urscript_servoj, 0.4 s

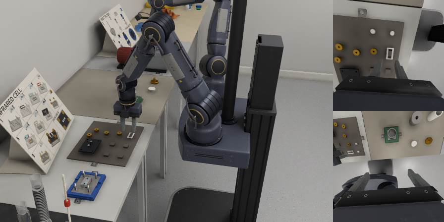R joints -26 -1 -1 105 -18 86 28, 329 -175 314, 0 0 -100, 0 -100 0, 110. L joints -25 34 -14 118 -21 35 122, 386 127 57, 0 0 -100, -100 0 0, 35. Torso joints 481. Base. Camera -25 1389 900, 17 -85 -50, -98 -20 1
servoj([-0.4523, -0.0219, -0.0131, 1.8302, -0.3174, 1.4925, 0.4899]) # right
rq_move(0) # right
servoj([-0.4401, 0.5982, -0.2358, 2.0625, -0.3712, 0.6118, 2.1239]) # left
rq_move(173) # left
set_torso([0.481])
set_base([0.000, 0.000, 0.0000])

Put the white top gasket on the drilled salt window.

servoj([-0.4708, 0.6473, -0.2350, 2.0660, -0.3641, 0.5684, 2.1631]) # left
set_base([0.000, 0.000, -0.0002])
